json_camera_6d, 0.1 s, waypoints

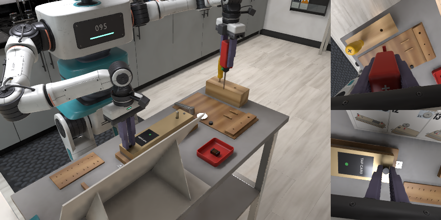R -123 111 946, 2 83 56, -71 40 -58, 16. L 252 -200 1161, 3 83 55, 40 50 -77, 42. Base. Camera 696, -2 -83 -55
{"right": {"position": [-0.123, 0.111, 0.946], "rotation": [0.707, 0.381, -0.596, -0.707, 0.405, -0.580], "gripper": 0.016}, "left": {"position": [0.252, -0.200, 1.161], "rotation": [0.915, -0.243, 0.322, 0.402, 0.498, -0.768], "gripper": 0.042}, "base": [0.000, 0.000, 0.000]}

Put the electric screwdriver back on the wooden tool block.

{"right": {"position": [-0.123, 0.111, 0.947], "rotation": [0.707, 0.383, -0.594, -0.707, 0.403, -0.582], "gripper": 0.000}, "left": {"position": [0.276, -0.212, 1.176], "rotation": [0.841, -0.324, 0.434, 0.541, 0.459, -0.705], "gripper": 0.032}, "base": [-0.001, 0.000, 0.000]}
